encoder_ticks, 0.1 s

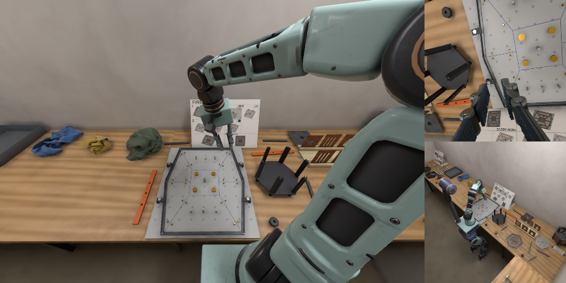R joints 51 18 86 111 -33 77 44, 402 82 1120, 6 -26 -96, -4 97 -26, 25. Torso joints 371. Base. Camera 2 135 1512, 73 0 -69, 0 -100 0
2627,2254,3032,3314,1670,2920,2551,25,371,0,0,2048

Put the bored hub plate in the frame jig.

2629,2287,2972,3304,1590,2910,2520,25,371,0,0,2048
